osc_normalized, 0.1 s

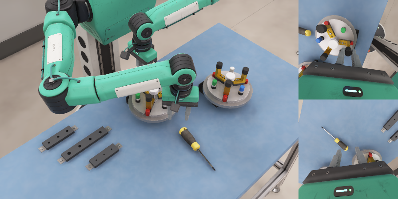R 634 -183 198, 0 0 -100, -71 -71 0, 44. L 382 -123 179, 0 0 -100, -100 0 0, 21. Base. Camera 1135 -740 1116, -50 43 -75, 66 75 0

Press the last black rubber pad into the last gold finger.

[0.000, 0.000, 0.000, 0.000, 0.000, 0.000, 0.20, 0.000, 0.000, 0.000, 0.000, 0.000, 0.000, 1.00, 0.000, 0.000, 0.000]
